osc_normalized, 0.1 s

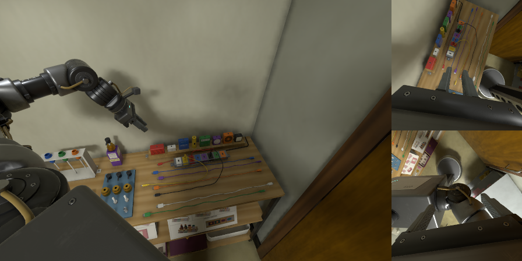R 133 -266 748, -12 8 -99, 18 -98 -10, 110. L 451 535 358, 40 -30 -87, -60 -80 0, 25. Base. Head 34 42. Camera 116 47 829, 62 42 -67, 56 -83 0

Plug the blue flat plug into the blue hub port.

[0.004, -0.001, 0.001, 0.000, 0.000, 0.000, -1.00, 0.000, 0.000, 0.000, 0.000, 0.000, 0.000, 0.55, 0.020, 0.000, 0.065, 0.000, 0.000]
